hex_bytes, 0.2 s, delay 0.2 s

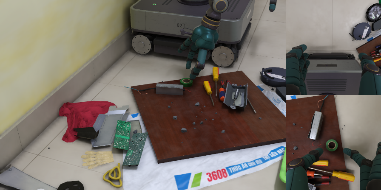R 215 863 1643, -32 95 -2, -7 0 100, 81, tips 0 -56 232, 37 164 207, 0 53 234, -37 164 206. L 684 625 1958, 0 100 0, -39 0 -92, 202, tips 0 120 232, 37 -117 234, 0 -117 234, -37 -117 234. Camera 963, -1 52 85, 100 3 0

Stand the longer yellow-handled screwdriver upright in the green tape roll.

83C7DE8307C48138E3988800800800800800800800800800800800800800801800800800800000800800800800800800800800800800800800
